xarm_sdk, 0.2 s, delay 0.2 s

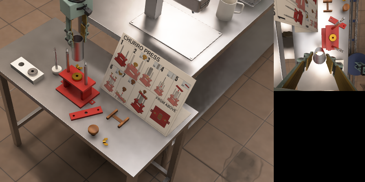R 763 -461 229, 0 2 -100, -98 18 1, 56. Camera -234 -1518 1514, 55 38 -75, 64 -77 8
arm.set_servo_cartesian([762.6, -461.3, 229.1, 179.6, 0.9, -100.5])
arm.set_gripper_position(271)

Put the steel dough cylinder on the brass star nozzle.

arm.set_servo_cartesian([714.5, -531.4, 251.5, 179.7, 0.2, -100.8])
arm.set_gripper_position(224)
